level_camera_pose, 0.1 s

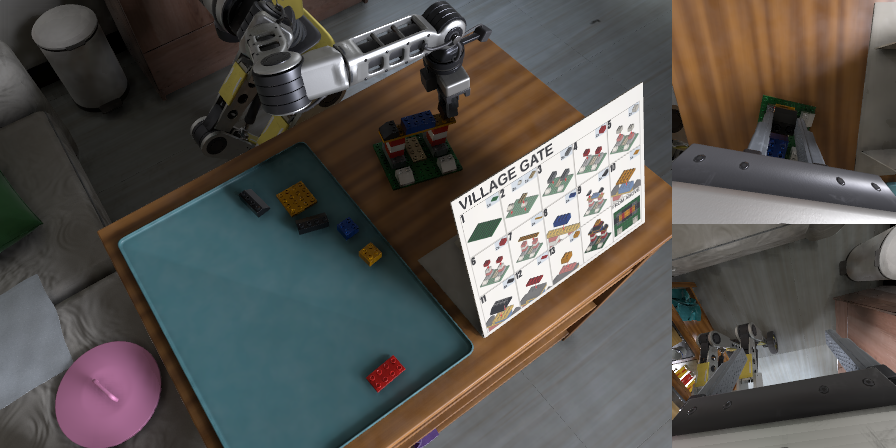R -697 848 1261, 0 100 0, -56 0 83, 110. L 192 825 759, 18 98 6, 31 0 -95, 30. Base. Camera 1735, -4 86 51, 100 4 0
R326712565500600500444500583110 L548706440518598506531500405030 B500500500

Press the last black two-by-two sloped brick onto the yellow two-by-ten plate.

L548708440518598506532500405020
